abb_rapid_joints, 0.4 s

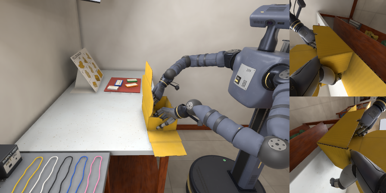R joints 71 45 -84 106 49 -47 -33, 600 -130 841, 67 -23 -71, 9 97 -23, 64, tips 15 11 124, 21 92 125, 4 88 125, -12 85 121, -27 86 109. L joints 53 47 -70 113 39 -46 -31, 567 116 825, 70 15 -70, -11 99 11, 24, tips 14 -39 124, 20 -104 124, 8 -52 122, -12 -65 121, -28 -75 109. Torso joints 616. Base. Camera 684 814 1326, -5 -90 -43, -100 4 4
T_ROB_R: MoveAbsJ [70.8,44.8,-84.1,105.6,49.3,-47.2,-32.6], vmax, fine, tool0;
T_ROB_R: g_MoveTo 64.2;
T_ROB_R: Set_thumb [15.0,10.7,123.9];
T_ROB_R: Set_index [20.6,91.7,124.6];
T_ROB_R: Set_middle [4.0,88.2,125.0];
T_ROB_R: Set_ring [-12.5,85.4,121.3];
T_ROB_R: Set_little [-27.2,85.9,109.4];
T_ROB_L: MoveAbsJ [53.2,46.8,-69.7,112.8,38.7,-46.2,-30.8], vmax, fine, tool0;
T_ROB_L: g_MoveTo 24.0;
T_ROB_L: Set_thumb [13.5,-39.0,123.7];
T_ROB_L: Set_index [20.2,-104.4,124.5];
T_ROB_L: Set_middle [8.2,-51.6,122.3];
T_ROB_L: Set_ring [-12.5,-65.2,121.4];
T_ROB_L: Set_little [-28.1,-75.5,108.8];
Set_torso [616.0];
Set_base [0.0,0.0,0.0];

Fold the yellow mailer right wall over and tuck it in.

T_ROB_R: MoveAbsJ [71.1,44.7,-84.0,105.0,49.9,-47.1,-33.3], vmax, fine, tool0;
T_ROB_R: g_MoveTo 57.1;
T_ROB_R: Set_thumb [15.0,10.9,124.0];
T_ROB_R: Set_index [20.9,83.8,125.1];
T_ROB_R: Set_middle [4.0,80.8,125.1];
T_ROB_R: Set_ring [-12.5,84.0,121.3];
T_ROB_L: MoveAbsJ [51.8,47.0,-70.3,111.8,36.0,-44.0,-31.7], vmax, fine, tool0;
T_ROB_L: g_MoveTo 8.7;
T_ROB_L: Set_thumb [17.4,-56.9,116.6];
T_ROB_L: Set_index [23.1,-96.4,127.5];
T_ROB_L: Set_middle [5.5,-40.6,116.1];
T_ROB_L: Set_ring [-12.5,-65.3,121.3];
T_ROB_L: Set_little [-28.0,-75.5,108.8];
